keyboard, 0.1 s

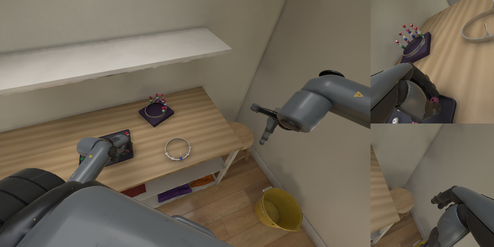R 306 426 309, 0 100 0, 61 0 79, 96, tips 17 -13 122, 29 106 123, 6 107 125, -18 107 121. L -305 677 362, 0 100 0, -37 0 -93, 9, tips 16 -33 124, 25 -59 125, 6 -58 125, -13 -40 63. Camera 1500, 0 78 63, 100 0 0

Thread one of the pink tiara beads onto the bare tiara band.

L> d27 r7 s4 x9 ring 0 -1 -1
